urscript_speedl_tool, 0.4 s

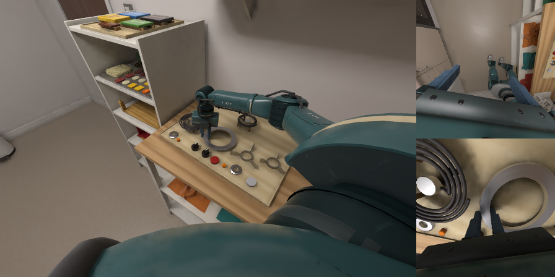R -12 532 545, -1 100 -1, 99 1 -13, 21. L -413 71 0, 0 100 0, 83 0 56, 110. Base. Head -34 46. Camera 564, 0 72 70, 100 0 0

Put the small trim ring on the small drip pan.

speedl(in_tool([-0.002, -0.001, -0.161, 0.00, 0.00, 0.00]), a=5) # right
rq_move(230) # right
speedl(in_tool([0.000, 0.000, 0.000, 0.00, 0.00, 0.00]), a=5) # left
rq_move(0) # left
set_base([0.000, 0.000, 0.000])
set_head([0.00, 0.00])
